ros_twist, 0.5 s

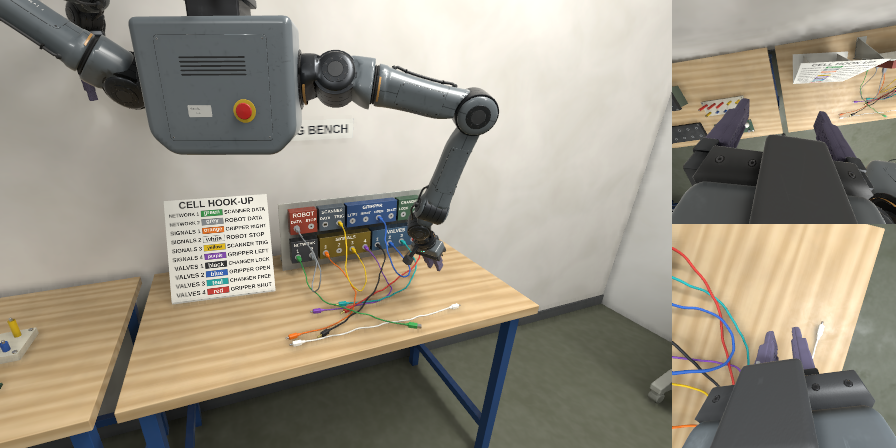R 198 -582 139, 35 -41 -84, -70 -71 5, 24. L 243 438 685, 10 -2 -99, 2 -100 2, 94. Base. Camera -850 -263 714, 93 2 -38, 2 -100 0

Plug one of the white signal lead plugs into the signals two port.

right_twist: {linear: {x: -0.092, y: -0.096, z: -0.094}, angular: {x: 0.07, y: -0.06, z: -0.67}}
right_gripper: {position: 0.024}
left_twist: {linear: {x: 0.000, y: 0.000, z: 0.000}, angular: {x: 0.00, y: 0.00, z: 0.00}}
left_gripper: {position: 0.094}
cmd_vel: {linear: {x: 0.000, y: 0.000}, angular: {z: 0.000}}
